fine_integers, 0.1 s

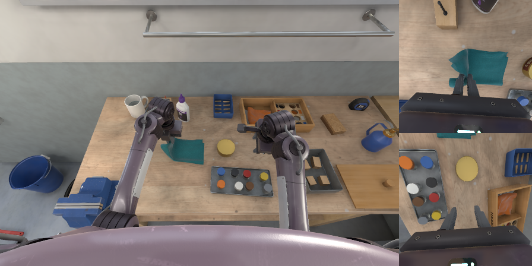R 475 -219 141, 26 -1 -97, 96 -5 26, 42. L 521 122 92, 4 0 -100, -7 -100 0, 8. Base. Head 0 56. Camera 126 -1 739, 56 0 -83, 0 -100 0
47485,-21902,14090,21332,20234,2750,4220,52120,12181,9202,-31372,1053,-664,824,0,0,0,-6,9782

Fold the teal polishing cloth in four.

47478,-21893,14095,21329,20233,2746,4220,52098,11995,9176,-31395,1053,-654,596,-1,-1,2,-9,9781
